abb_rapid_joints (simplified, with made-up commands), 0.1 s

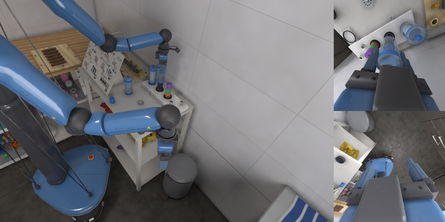R joints 9 30 85 0 -115 -9, 591 -300 267, 0 0 -100, 0 -100 0, 94. L joints 17 34 68 0 -101 163, 607 372 206, 0 0 -100, 1 100 0, 57. Torso joints 841. Base. Camera 523 -698 931, 10 69 -72, 99 -4 11
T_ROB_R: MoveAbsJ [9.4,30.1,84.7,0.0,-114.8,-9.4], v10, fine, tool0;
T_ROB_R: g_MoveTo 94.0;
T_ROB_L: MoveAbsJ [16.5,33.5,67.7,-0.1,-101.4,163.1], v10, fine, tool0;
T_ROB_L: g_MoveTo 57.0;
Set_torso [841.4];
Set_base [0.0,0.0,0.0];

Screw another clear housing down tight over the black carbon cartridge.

T_ROB_L: MoveAbsJ [16.5,33.0,62.0,-0.1,-94.9,163.2], v300, fine, tool0;
T_ROB_L: g_MoveTo 44.9;
Set_base [0.1,-0.1,0.0];
